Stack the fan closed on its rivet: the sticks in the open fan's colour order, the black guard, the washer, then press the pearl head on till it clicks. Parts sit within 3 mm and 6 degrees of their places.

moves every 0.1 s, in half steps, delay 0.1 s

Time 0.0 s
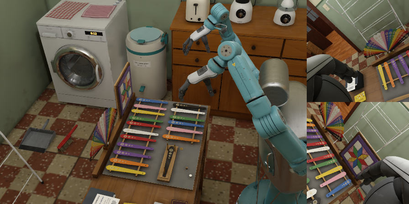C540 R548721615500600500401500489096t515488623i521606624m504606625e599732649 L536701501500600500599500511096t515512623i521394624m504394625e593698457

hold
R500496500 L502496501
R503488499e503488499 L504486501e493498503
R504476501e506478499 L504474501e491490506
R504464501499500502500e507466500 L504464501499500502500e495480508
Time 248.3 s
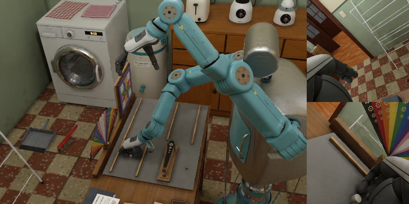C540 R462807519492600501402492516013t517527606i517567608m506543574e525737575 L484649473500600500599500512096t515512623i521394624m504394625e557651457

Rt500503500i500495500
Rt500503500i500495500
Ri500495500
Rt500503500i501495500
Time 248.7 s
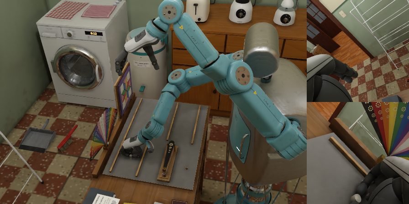C540 R462807519492600501402492516007t517531606i518561608m506543574e525737575 L484649473500600500599500512096t515512623i521394624m504394625e557651457

Rt500503500i501495500
Rt500499499i500499499
Rt500501498i500497497m500500498
Rt501502498m500500497
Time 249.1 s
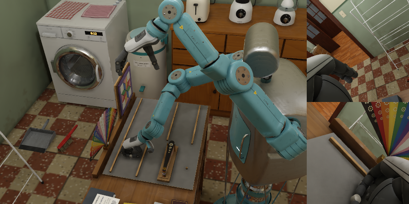C540 R462807519492600501402492516003t517532607i519558609m506543574e525737575 L484649473500600500599500512096t515512623i521394624m504394625e557651457

Rt501504499i501497499m500500497
R500494500m500500497
R500482500m500500497
R500464500m500500497
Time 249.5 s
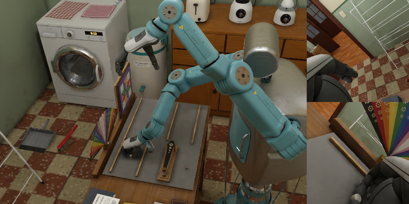C540 R462806519492600501402492516002t518533606i519557608m506543571e525737575 L484649473500600500599500512096t515512623i521394624m504394625e557651457

R501444498m500500497
R504426498501502498500e488462514
R519424486503502499500i500496498m500500497e488462504
R539436470503504499500
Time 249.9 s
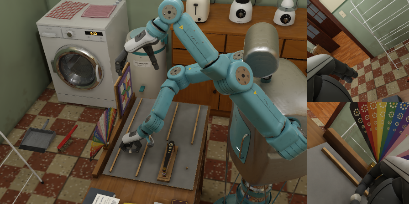C540 R462795518492600502402492516002t518534606i519558608m506543567e523732578 L484649473500600500599500512096t515512623i521394624m504394625e557651457

R557460456504504498500
R567482446506504499500m500501499
R572496442506504499500
R573500443504506498500e496510447
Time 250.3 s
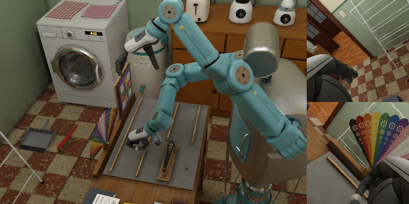C540 R473786510493600504402492519002t518534606i518558608m506544565e521730574 L484649473500600500599500512096t515512623i521394624m504394625e557651457

R573500443504506498500e497510443
R573500443506504499500e502514439
R573502443e505516438
R572502445503504499500
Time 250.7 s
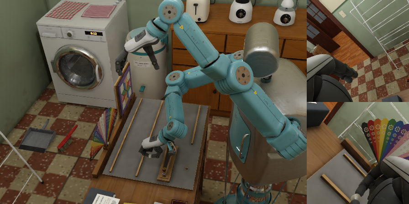C540 R488786498494600508403492522003t518534606i518558608m506544564e521732562 L484649473500600500599500512096t515512623i521394624m504394625e557651457

R560504456
R539510470
R520514484501500498500
R507510493
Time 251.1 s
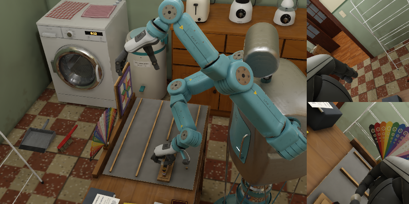C540 R501787489494599509403492523003t518534606i518558608m506544564e523736551 L484649473500600500599500512096t515512623i521394624m504394625e557651457

R502502497
hold
hold
hold
R499504502t500507496i502492495m500500501
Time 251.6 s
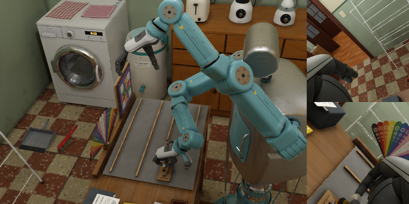C540 R502788488495599509403492523003t518534606i518558608m506544564e523737550 L484649473500600500599500512096t515512623i521394624m504394625e557651457

R499508502t501514492i503485491
R500508500t502520488i504480486
R500506500m500500499
Rt502521487i504479485m500501498
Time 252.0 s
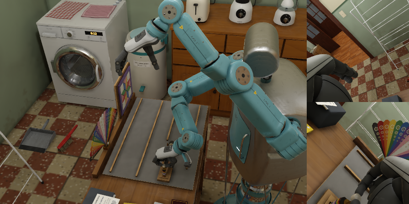C540 R502789488495599509403492524002t518534606i519557608m506544565e523737550 L484649473500600500599500512096t515512623i521394624m504394625e557651457

R500502500
hold
hold
hold
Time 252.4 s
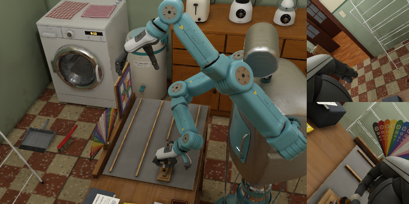C540 R502790488495599509403492523002t518534606i519557608m506545563e524737550 L484649473500600500599500512096t515512623i521394624m504394625e557651457

R502502501
R502504501
R502504501
hold
hold
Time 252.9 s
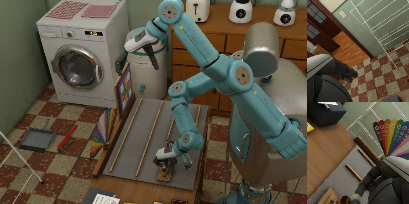C540 R502790488495599509403492523002t518534606i519557608m506545563e524738550 L484649473500600500599500512096t515512623i521394624m504394625e557651457

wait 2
R500502500
R500506500
R500506500
R500506500
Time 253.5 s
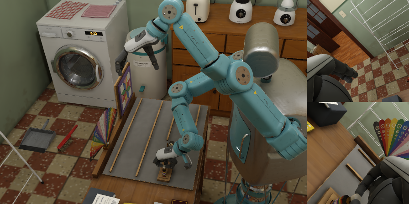C540 R502791488494599509403492523002t518534606i519557608m506545563e524738550 L484649473500600500599500512096t515512623i521394624m504394625e557651457

hold
hold
hold
R502506501
R502508501
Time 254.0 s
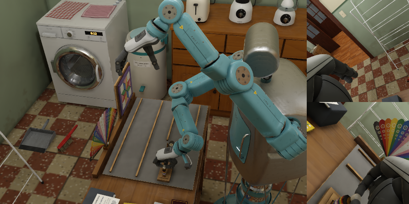C540 R502791488494599509403492523002t518534606i519557608m506545563e524738550 L484649473500600500599500512096t515512623i521394624m504394625e557651457

hold
R501510503
hold
hold
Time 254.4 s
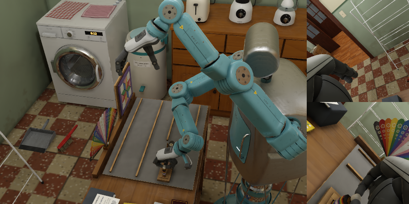C540 R502791488494599509403492523002t518535606i519557608m506545563e524738550 L484649473500600500599500512096t515512623i521394624m504394625e557651457

hold
hold
R499510502
R499512502
R501512503
R501512503
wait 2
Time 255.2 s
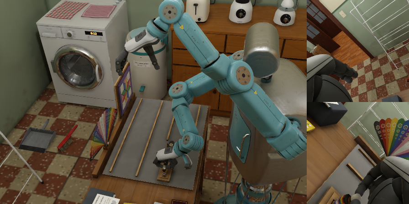C540 R502792488494599509403492523002t518535606i519557608m506545563e524739551 L484649473500600500599500512096t515512623i521394624m504394625e557651457

R499508502
R499506502
R500504500
R500502500t502516491i504483489
Rt500506498i501493497
Rt500499500i501500500
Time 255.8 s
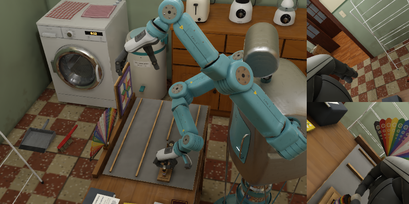C540 R502791488494599509403492523002t518534606i518557608m506545563e524739550 L484649473500600500599500512096t515512623i521394624m504394625e557651457

Ri500501500
Rt500498500i500502500
Rt500497500i500502500
Ri500502500
hold
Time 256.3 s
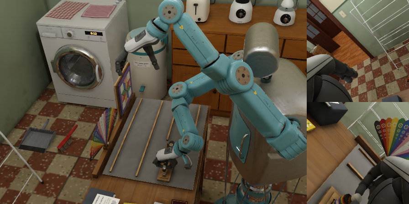C540 R502792488495599509403492523006t518532606i519559609m506545563e524739550 L484649473500600500599500512096t515512623i521394624m504394625e557651457

R500498500t500501500i499502499m500499505
R500492500t500502500m500500506
R500488500m500500506
R498482499m500500505e494486498
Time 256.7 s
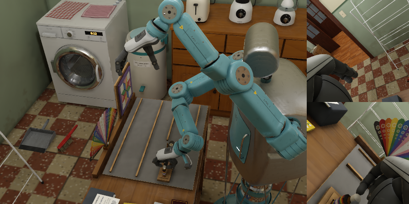C540 R502791488495599509403492523007t518532606i518562608m506545568e524738550 L484649473500600500599500512096t515512623i521394624m504394625e557651457

R499480497m500500502
Rm500500502
R501496498m500500502
hold
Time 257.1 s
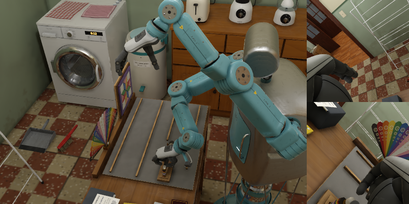C540 R502788488495599509403492523006t518532606i518562608m506544573e523736550 L484649473500600500599500512096t515512623i521394624m504394625e557651457

Rt500504500i501495500m500499502
hold
Rt500504500i501495500
Ri500495500
Ri500495500
